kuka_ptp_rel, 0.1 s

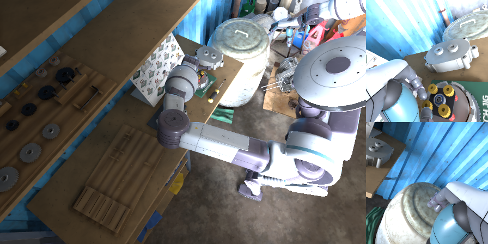R joints 62 140 -78 133 66 -11 48, 298 -654 150, -1 0 -100, 94 -35 0, 119, tips 21 -14 152, 30 130 154, 6 130 155. L joints 125 15 -110 95 80 -37 27, 699 -215 98, 0 0 -100, -49 87 0, 7, tips 24 -39 133, 26 -78 135, 9 -54 92. Torso joints 447. Base. Camera 324 556 1185, 23 -37 -90, -89 -44 -5

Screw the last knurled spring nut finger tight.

R: PTP_REL {A1 -0.62, A2 0.50, A3 0.26, A4 -0.01, A5 0.60, A6 0.83, A7 -0.24}
L: PTP_REL {A1 -1.19, A2 0.09, A3 2.10, A4 1.39, A5 -5.65, A6 -5.10, A7 8.04}
L: GRIP(7.5)
SET_torso({t1 -2.5})
